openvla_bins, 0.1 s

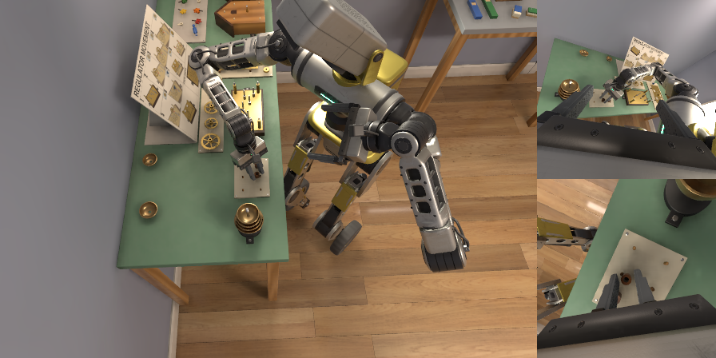R -40 -19 1239, 23 67 70, -76 58 -30, 27. L 122 -111 862, -77 -15 62, 28 -95 12, 110. Base. Camera 1118, -1 -47 -88

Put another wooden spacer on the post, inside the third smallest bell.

128 128 128 128 128 128 63 128 128 128 128 128 128 255 128 128 128
